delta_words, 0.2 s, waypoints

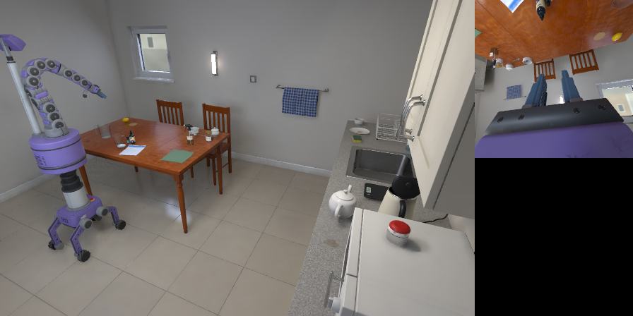R -1204 566 2367, 38 72 58, -84 1 53, 32. Base. Camera 1078, -1 45 89, 100 2 0

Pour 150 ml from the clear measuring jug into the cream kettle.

R right 0 B501567514
